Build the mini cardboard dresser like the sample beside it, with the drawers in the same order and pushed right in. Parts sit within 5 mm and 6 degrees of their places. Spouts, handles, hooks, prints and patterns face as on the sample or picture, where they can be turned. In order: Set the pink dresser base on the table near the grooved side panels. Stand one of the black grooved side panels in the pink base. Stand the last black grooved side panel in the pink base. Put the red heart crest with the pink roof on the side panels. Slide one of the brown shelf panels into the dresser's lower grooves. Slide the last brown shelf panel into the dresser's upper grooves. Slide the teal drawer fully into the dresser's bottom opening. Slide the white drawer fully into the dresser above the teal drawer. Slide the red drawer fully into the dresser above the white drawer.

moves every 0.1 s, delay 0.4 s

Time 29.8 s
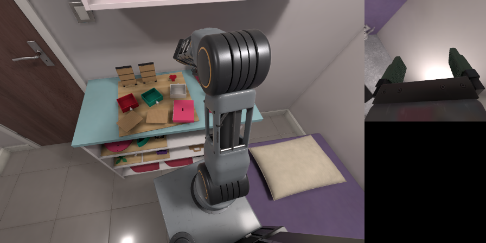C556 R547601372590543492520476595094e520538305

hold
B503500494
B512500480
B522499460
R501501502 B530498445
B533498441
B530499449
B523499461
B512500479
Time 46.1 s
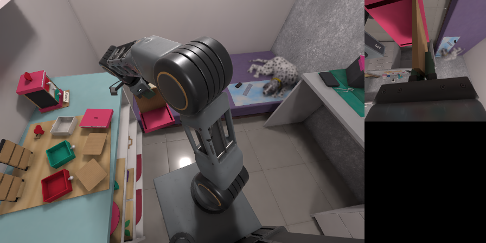C556 R468617359539591516463500593006e506539296

B525502593
B525502595
B525502596
B526503596
B527503597
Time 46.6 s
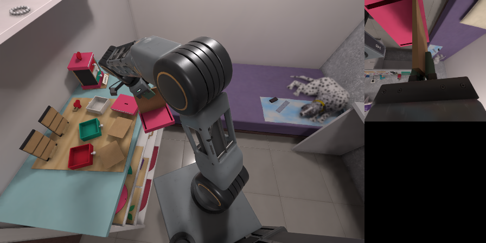C556 R467616359539591516463500593006e506539296

B527503597
B526503594
B525503592
B525503588
B524503584
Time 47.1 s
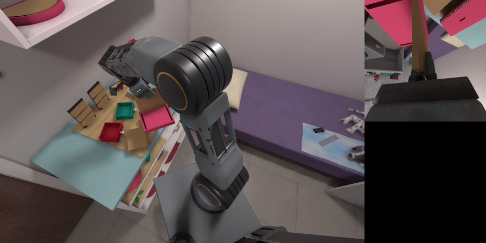C556 R467616359539591516463500593006e504539297

B523503581
B522503577
B521503571
B520502566
B518502559
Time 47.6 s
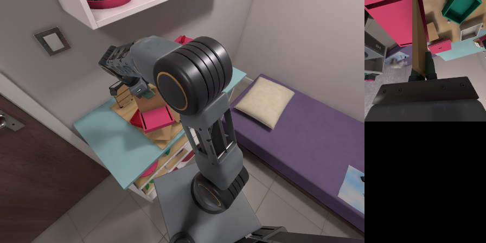C556 R467616359539591516463500593006e504539297

R501499500 B516502554
B515502549
B513502543
B511502536
B509501530
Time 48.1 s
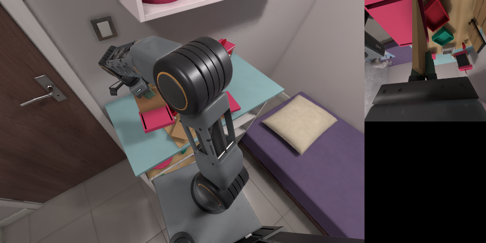C556 R467616359539591516463500593006e504539297

B507501523
R501499500 B505501517
R501498500 B503501510
R501498500
hold
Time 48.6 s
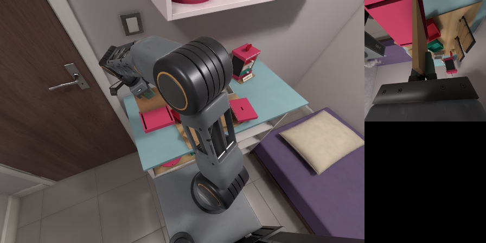C556 R468617359539591516463500593006e505539297

hold
hold
R499501503 B500500500
R497505508
R493513518
R490520528
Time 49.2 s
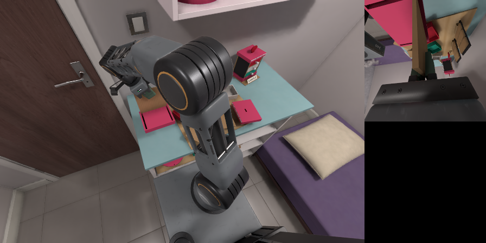C556 R468616359539591516463500593006e505539297

R487525535
R486527538
R486528539
R486528539
R487527537
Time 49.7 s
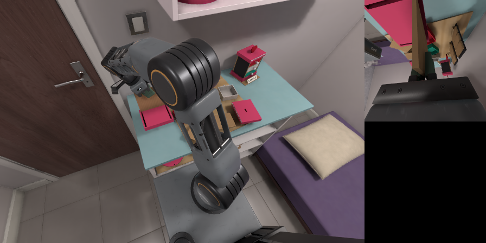C556 R464623368539591515463500593006e498545306

R488524532500500500500
R492516522
R496508512
R498501505
R499499501
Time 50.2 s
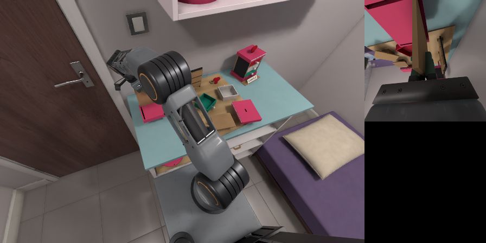C556 R457639389539591515463500593006e488563322

hold
hold
hold
hold
R499501500
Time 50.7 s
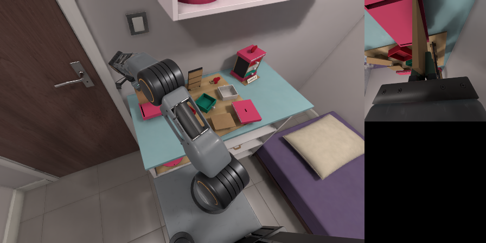C556 R455642393539591516463500593006e487566324

R499504499
R498509499
R497511499
R498509499
R499507499500500500528
R500503499
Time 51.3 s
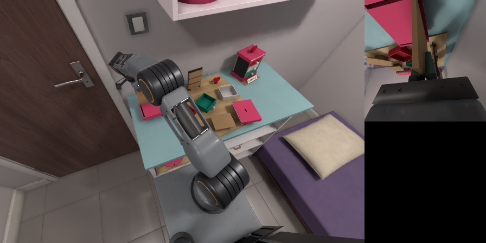C556 R455643393539591516463500593006e486567324

hold
hold
hold
hold
hold
